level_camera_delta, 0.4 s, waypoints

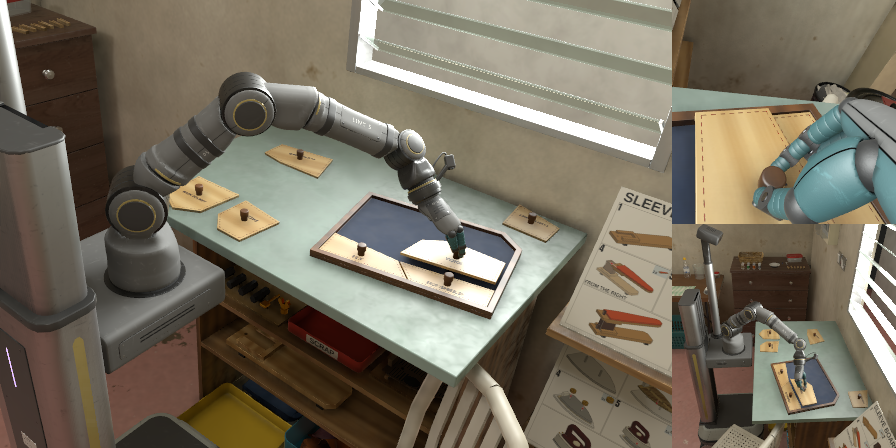R 287 674 1046, 41 91 13, 30 0 -96, 6, tips 13 27 104, 13 52 105, 6 38 53. Base. Camera 1588, 4 52 85, 100 -8 0

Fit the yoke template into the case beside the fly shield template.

R500512498499500500494t501508498i501492498m500500501
